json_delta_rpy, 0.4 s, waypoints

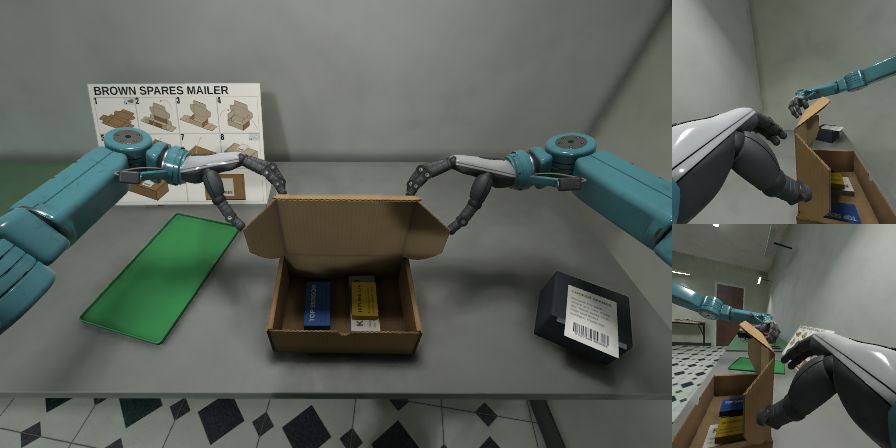R 556 -166 1009, -37 65 -67, 53 74 42, 76, tips 15 1 125, 21 92 125, 4 92 125. L 564 131 1009, -41 -63 -67, -49 76 -42, 76, tips 15 -1 125, 21 -92 126, 4 -92 125. Base. Head 0 45. Camera 145 0 1380, 71 0 -70, 0 -100 0

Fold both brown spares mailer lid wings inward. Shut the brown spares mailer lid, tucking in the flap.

{"right": {"position": {"x": -9.4, "y": 29.3, "z": -3.3}, "rotation": {"roll": 1.1, "pitch": 1.8, "yaw": -12.2}, "thumb": {"thumb_x": 0.1, "thumb_y": 0.9, "thumb_z": 0.0}, "index": {"index_x": 0.0, "index_y": 0.2, "index_z": 0.0}, "middle": {"middle_x": 0.0, "middle_y": -0.4, "middle_z": -0.1}}, "left": {"position": {"x": -10.0, "y": -29.7, "z": -3.9}, "rotation": {"roll": -0.6, "pitch": 1.5, "yaw": 11.5}, "thumb": {"thumb_x": 0.1, "thumb_y": -0.1, "thumb_z": 0.0}, "index": {"index_x": 0.0, "index_y": -0.2, "index_z": 0.0}, "middle": {"middle_x": 0.0, "middle_y": -0.2, "middle_z": 0.0}}, "base": {"forward": -0.1, "left": 0.0, "turn_left": 0.0}, "head": {"pan": 0.1, "tilt": 0.0}}
